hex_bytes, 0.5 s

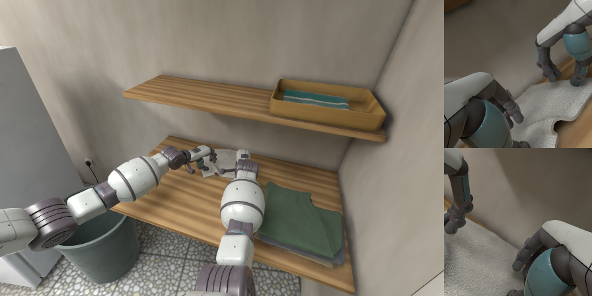R 114 691 829, 6 90 43, 11 -43 89, 32, tips 21 33 153, 30 86 155, 6 86 155. L -51 690 845, 29 90 34, -58 44 -69, 32, tips 23 -33 153, 30 -86 155, 6 -86 155. Base. Camera 1504, 1 57 82, 100 -2 0

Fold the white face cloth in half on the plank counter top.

8CC67273F81D8177DCA977FC7EC8048008008008008008007709BE7237DE7E87D6A937F081E7FD800800800800800800800800800
